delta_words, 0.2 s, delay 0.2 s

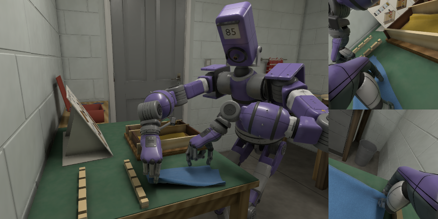R -26 365 575, 0 100 0, 7 0 -100, 0, tips 15 41 123, 17 54 124, 7 45 63, -10 43 56. L 133 368 693, 1 100 0, 99 -1 13, 36, tips 15 -12 125, 15 -82 125, 6 -43 75, -10 -40 66. Base. Camera 395, 0 23 97, 100 -1 0

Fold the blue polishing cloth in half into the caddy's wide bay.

R right 0t503522490i504478489m500500501r500499500 L left 2 down 12 away 1 tipaway 0 close 1t500500500i500500500m500500500r500500500 B500500500
